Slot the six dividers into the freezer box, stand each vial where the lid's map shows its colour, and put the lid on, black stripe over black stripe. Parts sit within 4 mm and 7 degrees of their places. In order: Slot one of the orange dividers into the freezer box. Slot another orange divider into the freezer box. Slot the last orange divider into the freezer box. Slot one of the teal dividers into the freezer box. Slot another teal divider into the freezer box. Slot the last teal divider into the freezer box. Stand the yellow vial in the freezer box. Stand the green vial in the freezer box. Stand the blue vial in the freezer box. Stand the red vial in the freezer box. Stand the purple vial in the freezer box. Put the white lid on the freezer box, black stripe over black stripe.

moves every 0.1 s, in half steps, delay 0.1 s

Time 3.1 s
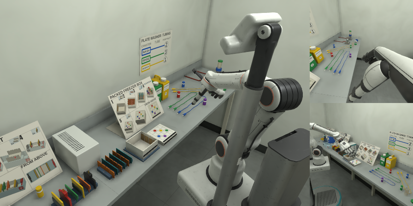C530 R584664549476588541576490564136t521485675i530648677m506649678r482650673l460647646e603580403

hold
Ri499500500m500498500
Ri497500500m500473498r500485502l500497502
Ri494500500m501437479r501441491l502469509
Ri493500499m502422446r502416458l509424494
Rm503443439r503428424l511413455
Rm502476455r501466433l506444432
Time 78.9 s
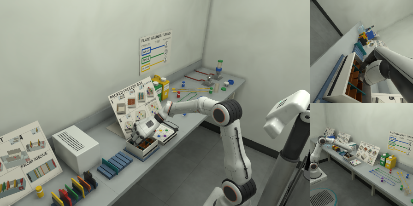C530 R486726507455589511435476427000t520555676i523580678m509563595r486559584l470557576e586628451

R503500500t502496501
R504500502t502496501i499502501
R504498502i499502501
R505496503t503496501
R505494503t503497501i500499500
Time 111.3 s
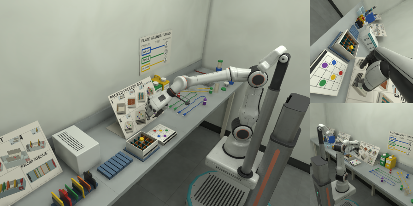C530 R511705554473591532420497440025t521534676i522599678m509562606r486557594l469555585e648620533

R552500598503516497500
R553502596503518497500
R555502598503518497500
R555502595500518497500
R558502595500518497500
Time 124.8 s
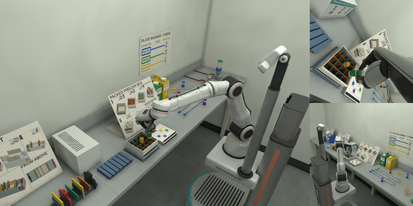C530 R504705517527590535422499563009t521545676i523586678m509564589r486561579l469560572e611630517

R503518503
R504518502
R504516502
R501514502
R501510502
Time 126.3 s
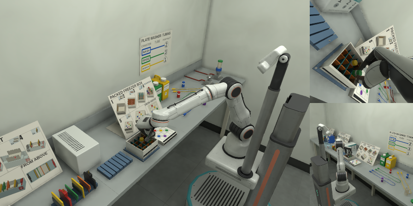C530 R504718518526590535422498563009t521545676i523586678m509564589r486561579l469560572e609631517

R503516500498500501500
R503510500t501507498i500493498
Rt500502500i500498500
Rt500499500i500501500
Rt500499500i500501500
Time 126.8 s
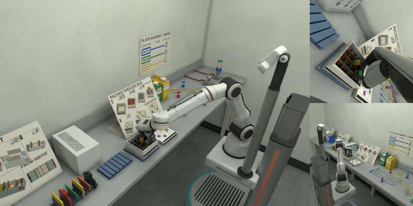C530 R504721518525590534422498563010t521544676i522587678m509564589r486561579l469560572e609631517

Rt500498500i500502500
Rt500498500i500502500
Rt500496500i500504500
R501498502t500497500i499504500m500500503r500499502l500499502
Ri499504500m500501506r501495505l501497507
Rm500499507r500497509l501498505
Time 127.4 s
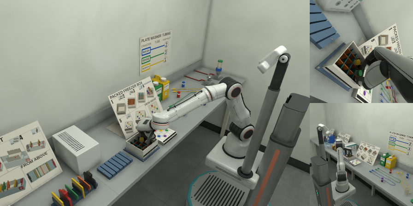C530 R504722518525590534422498563016t521540676i522592678m509564590r486560580l468559572e609631517

Rm499498511r500499505l501498507
Rr500500504l500500504
Rm499499507r500500506l500500504
Rr500500506
Rm500500503r500500503l501500502
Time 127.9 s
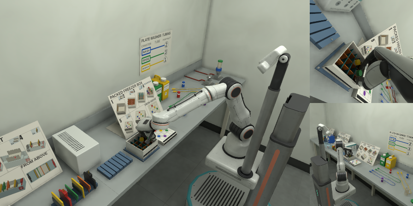C530 R504722518525590534422498563017t521540676i522595678m509561602r486557589l469557581e609631517

R503494500t501496501i500502500r500500502
R503474500t501494501i500505500l501499501
R503448503t500494500
R507426515l500499501
R514418532
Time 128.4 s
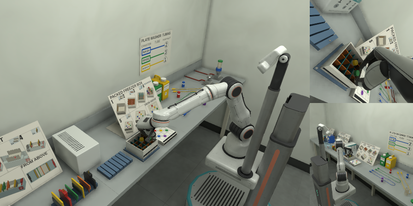C530 R504716518525590534422498563024t522535677i522598678m509562605r486557594l470556584e610630517

R524426559
R533444582
R539468595
R540482603
R540492605502500499500
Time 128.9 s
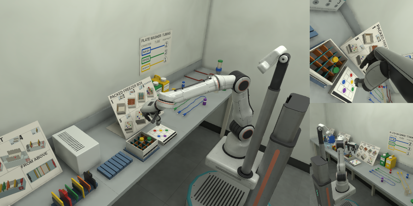C530 R511700535525591534422498563026t521533676i522599678m509562605r486557594l469556584e622624525

R538496604l501500500
R537498602
R538498604
R540498605
R540498603
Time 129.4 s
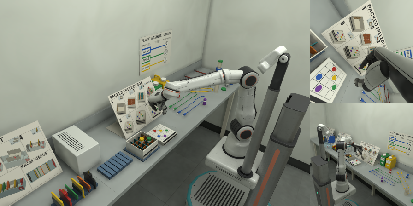C530 R521699563526591534422499563026t521533676i522599678m509562605r486557594l470556584e636621532

R538498604
R538498604502500499500
R540498605
R540498603
R543498603
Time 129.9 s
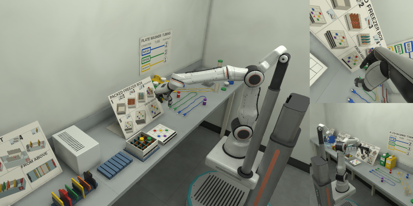C530 R532699591527591533422500562026t521533676i522599678m509562605r486557594l470556584e644620534

R542498601
R542498601
R540498603
R541498604
R542498601503500500500
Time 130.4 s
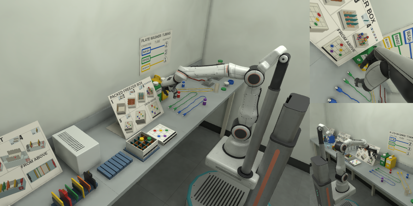C530 R543699619527591533422500562026t521533676i522599678m509562605r486557594l470556584e646620535

R543498603
R542498601
R541500604
R541498604504500499500
R540498603
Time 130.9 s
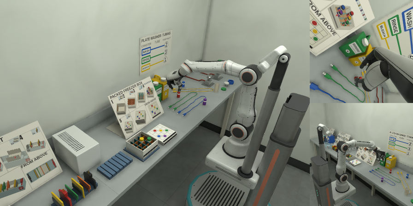C530 R554699647527591533422500562026t521533676i522599678m509562605r486557594l470556584e642620540

R540498603
R540498603
R538498604
R536498604
R537500605
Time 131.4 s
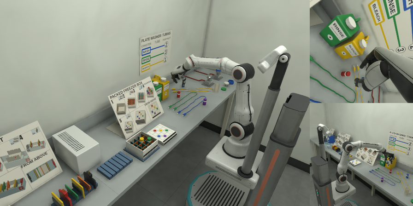C530 R565699675527590533422500562026t521533676i522599678m509562605r486557594l470556584e636623552

R536500604
R534500605
R531500605504500499500
R530502603
R529508604
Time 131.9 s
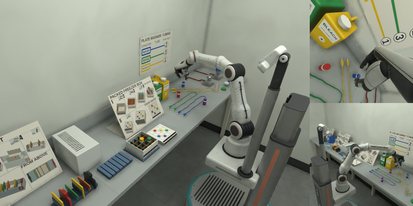C530 R575699703528590533422501562026t521533676i522599678m509562605r486557594l470556584e631630571

R526520601
R520538588503500500500
R514550569
R508554540
R501548517
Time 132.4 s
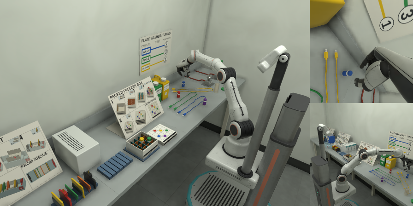C530 R581707728528590533422501563026t521533676i522599678m509562605r486557594l470556584e628645592

R497528503
hold
hold
R500498497
hold
